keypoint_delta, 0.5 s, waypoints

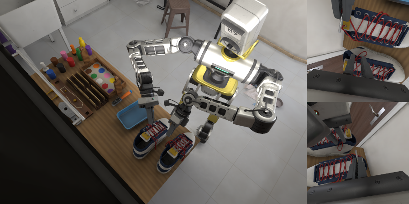R 35 845 364, 17 53 -83, -53 -66 -52, 3. L 127 884 321, -36 80 -49, 53 60 60, 18. Base. Camera 1859, 5 87 49, 100 -5 0

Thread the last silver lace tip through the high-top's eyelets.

R428401559492452470497454481 L500499500501499501501499500 B500500500
